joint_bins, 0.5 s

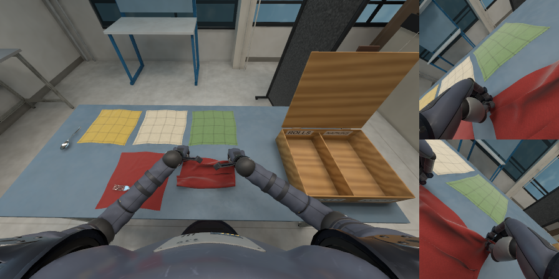R joints 13 30 -50 111 -3 -70 55, 454 -111 48, 5 0 -100, 100 5 5, 0, tips 15 50 120, 20 59 126, 2 54 125, -13 50 122, -28 52 109. L joints 9 22 -37 104 0 -68 40, 478 126 33, -1 0 -100, -100 4 1, 0, tips 13 -55 116, 21 -47 120, 3 -55 123, -12 -62 122, -28 -64 109. Torso joints 833. Base. Head 0 54. Camera 123 0 714, 58 0 -81, 0 -100 0

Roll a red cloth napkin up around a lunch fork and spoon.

128 128 128 128 128 128 128 0 128 128 128 128 128 128 128 128 128 128 128 128 128 128 128 130 125 127 115 128 136 127 146 128 142 128 127 113 128 129 113 129 128 115 128 128 114 128 128 128 128 128 128 128
